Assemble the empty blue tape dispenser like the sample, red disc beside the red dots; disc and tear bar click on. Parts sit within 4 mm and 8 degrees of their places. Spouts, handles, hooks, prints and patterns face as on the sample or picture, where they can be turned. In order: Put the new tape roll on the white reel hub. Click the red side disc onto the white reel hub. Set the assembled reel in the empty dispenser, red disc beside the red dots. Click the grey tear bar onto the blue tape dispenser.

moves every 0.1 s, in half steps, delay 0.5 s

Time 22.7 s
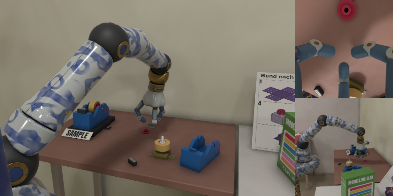C517 R502599485485598511593518469026t500478633i517510633m483510633e477514408

R493520518498486494500i502501501
hold
R500502500500498498500m499501501
hold
hold
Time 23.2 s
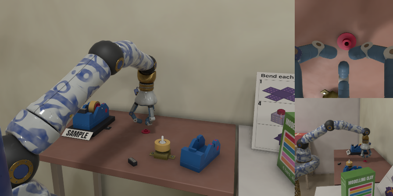C517 R498604498496600502600504496020t500480632i515508631m485508631e473526424

R506516492
R512532486
R508532490
R502526498
R500514500
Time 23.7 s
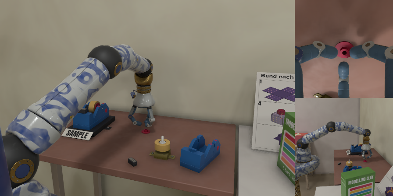C517 R497607501500600500600500505022t500481632i516509632m484509632e471528426

hold
hold
Rt500502501i498499501m502499501
Rt500505501i496498501m504498501
Rm504498500
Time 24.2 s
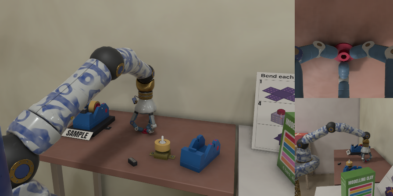C517 R499614500500600500600500505022t500481632i516509632m484509632e473529426

Rt500504500i496498500m504497500
Rt500499500i499500500m504497500
Rt500500499i499499499m502499499
Rt500502498i496498497m504498497
Rt500505497i493496496m506497496
Ri493496496m506497496
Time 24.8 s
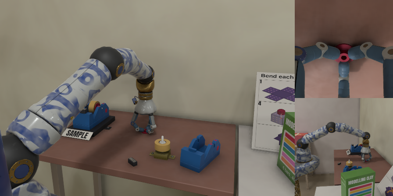C517 R499614500500600500600500505015t500484633i514508633m487508633e473529426

hold
hold
R500490498500498500500m505496497
R502478492500492500500
R507470476500482500500e513474474
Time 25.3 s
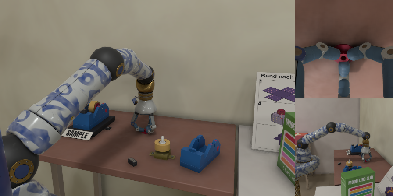C517 R499614500500600500600500505012t500485631i512507631m489507632e473529426

R511470460500474500500
R516470452500468502500
R516468451500464502500
R516468449498464500500
R516470447498464500500
